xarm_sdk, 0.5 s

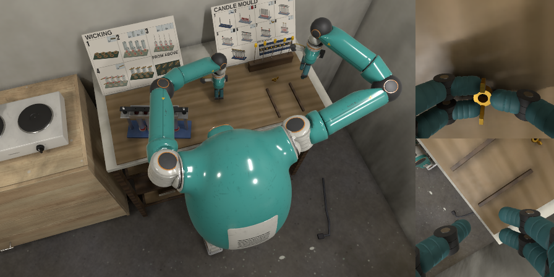R 329 -401 1123, 2 1 -100, 85 -52 1, 27, tips 0 -22 146, 12 21 147, -12 21 146. L 490 -85 880, 1 0 -100, 98 -21 1, 6, tips 0 13 128, 12 -10 130, -12 -10 130. Base. Camera -417 200 2193, 46 -11 -88, -27 -96 -2
right.set_servo_cartesian([328.5, -400.8, 1122.9, 179.4, -0.8, 58.3])
right.set_gripper_position(179)
right.move_thumb(0.0, -22.3, 145.6)
right.move_index(11.5, 21.5, 146.7)
right.move_middle(-11.5, 21.3, 146.4)
left.set_servo_cartesian([489.5, -84.8, 879.6, 179.7, 0.1, 77.7])
left.set_gripper_position(42)
left.move_thumb(0.0, 13.3, 128.5)
left.move_index(11.5, -10.2, 130.2)
left.move_middle(-11.5, -9.9, 130.4)
base.move(0.0, 0.0, 0.0)

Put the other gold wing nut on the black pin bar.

right.set_servo_cartesian([328.7, -400.8, 1122.6, 179.4, -0.8, 58.3])
right.set_gripper_position(181)
right.move_thumb(0.0, -22.4, 145.5)
right.move_index(11.5, 21.9, 146.7)
right.move_middle(-11.5, 21.4, 146.4)
left.set_servo_cartesian([481.1, -29.8, 965.2, 179.9, 0.1, 90.8])
left.set_gripper_position(0)
left.move_thumb(0.0, 10.1, 126.5)
left.move_index(11.5, -6.2, 128.2)
left.move_middle(-11.5, -6.1, 129.0)
base.move(-0.2, -0.2, 0.0)
